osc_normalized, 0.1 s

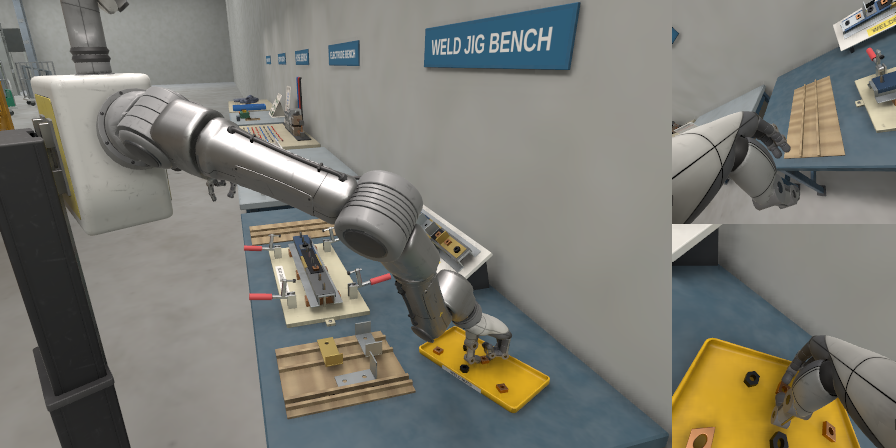R 612 -548 2, 1 0 -100, 91 -42 1, 5, tips 17 36 123, 18 67 124, 7 47 80, -11 44 71. L 493 500 186, 0 0 -100, -100 -8 0, 50, tips 13 -18 134, 26 -83 136, 7 -84 136, -11 -44 71. Base. Camera -136 -964 649, 58 73 -36, 77 -63 -3

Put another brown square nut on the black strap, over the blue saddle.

[0.000, 0.000, 0.000, 0.000, 0.000, 0.000, 1.00, 0.006, 0.013, -0.007, 0.006, -0.018, -0.007, 0.000, 0.000, 0.000, 0.000, 0.000, 0.000, 0.000, 0.000, 0.000, 0.000, 0.000, 0.000, 0.04, 0.000, 0.000, 0.000, 0.000, 0.000, 0.000, 0.000, 0.000, 0.000, 0.000, 0.000, 0.000, 0.000, 0.000, 0.000]
